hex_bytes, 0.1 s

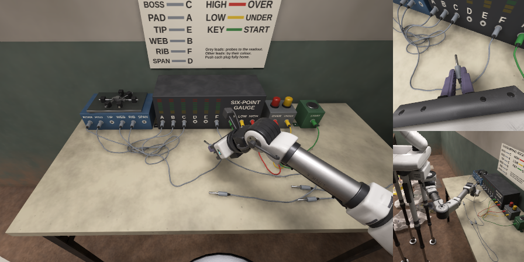R 60 480 425, -43 76 50, 75 -1 66, 13. Base. Head 20 44. Camera 1355, 0 69 72, 100 0 0

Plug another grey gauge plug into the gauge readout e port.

85B83385475B8028B6FFB800800800800800
